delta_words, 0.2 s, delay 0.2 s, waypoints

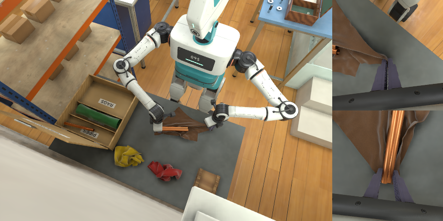R -63 1164 394, 1 100 0, 0 0 -100, 29. L 255 1153 394, -2 100 0, 92 2 39, 4. Base. Camera 1983, -2 91 41, 100 2 0

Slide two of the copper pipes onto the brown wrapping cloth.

R left 5 tipleft 1 close 6 L right 12 down 1 away 1 tipright 1 close 1 B500500500
